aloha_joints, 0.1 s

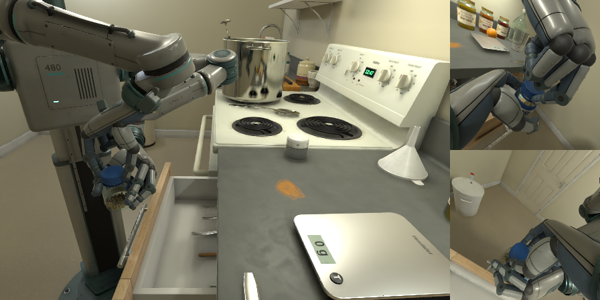R joints 119 -10 50 54 71 152 -73, 520 -5 243, 0 -2 -100, -55 -83 1, 32, tips 25 21 122, 22 71 122, 4 65 123, -8 29 64, -18 31 57. L joints 94 47 68 131 -14 77 -31, 529 -9 195, 48 -74 -47, -83 -55 1, 64, tips 16 -8 122, 24 -87 123, 6 -87 122, -9 -30 71, -18 -31 63. Torso joints 775. Camera 967 -78 489, -73 53 -44, 58 82 3
[1.642, 0.817, 1.195, 2.286, -0.243, 1.336, -0.547, 0.69, 0.016, -0.008, 0.122, 0.024, -0.087, 0.123, 0.006, -0.087, 0.122, -0.009, -0.030, 0.071, -0.018, -0.031, 0.063, 2.084, -0.171, 0.875, 0.947, 1.232, 2.649, -1.277, 0.35, 0.025, 0.021, 0.122, 0.022, 0.071, 0.122, 0.004, 0.065, 0.123, -0.008, 0.029, 0.064, -0.018, 0.031, 0.057, 0.775]

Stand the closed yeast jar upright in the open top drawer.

[1.659, 0.900, 1.177, 2.347, -0.248, 1.308, -0.552, 0.77, 0.015, -0.004, 0.122, 0.023, -0.091, 0.122, 0.006, -0.091, 0.122, -0.008, -0.031, 0.075, -0.017, -0.031, 0.068, 2.086, -0.172, 0.877, 0.950, 1.233, 2.650, -1.274, 0.19, 0.016, 0.052, 0.111, 0.022, 0.066, 0.121, 0.005, 0.039, 0.109, -0.008, 0.029, 0.063, -0.017, 0.031, 0.057, 0.775]
